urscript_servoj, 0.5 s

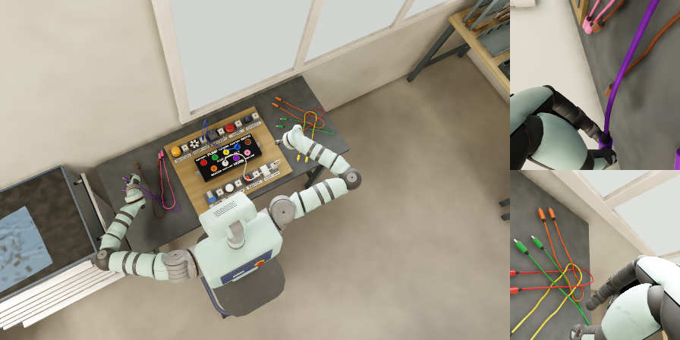R joints 117 121 -108 130 -149 103 -145, 358 -500 1061, -17 -19 -97, 77 -64 0, 11, tips 13 23 104, 13 55 105, 5 37 63. L joints 52 68 -62 105 29 -50 27, 590 296 883, 56 47 -68, -65 76 0, 1, tips 13 -29 104, 14 -50 106, 6 -37 54. Torso joints 245. Base. Camera -148 141 2694, 26 -22 -94, -47 -88 7
servoj([2.0498, 2.1133, -1.8922, 2.2680, -2.6091, 1.8045, -2.5377]) # right
rq_move(221) # right
set_thumb([0.013, 0.023, 0.104]) # right
set_index([0.013, 0.055, 0.105]) # right
set_middle([0.005, 0.037, 0.063]) # right
servoj([0.9020, 1.1790, -1.0752, 1.8313, 0.5144, -0.8742, 0.4720]) # left
rq_move(251) # left
set_thumb([0.013, -0.029, 0.104]) # left
set_index([0.014, -0.050, 0.106]) # left
set_middle([0.006, -0.037, 0.054]) # left
set_torso([0.245])
set_base([0.000, 0.000, 0.0000])

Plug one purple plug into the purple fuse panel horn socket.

rq_move(222) # right
set_index([0.013, 0.056, 0.106]) # right
servoj([0.9195, 1.1963, -1.0723, 1.8510, 0.5493, -0.8893, 0.4648]) # left
rq_move(255) # left
set_thumb([0.014, -0.039, 0.102]) # left
set_index([0.015, -0.039, 0.102]) # left
set_middle([0.006, -0.038, 0.053]) # left
set_base([0.000, 0.000, 0.0001])
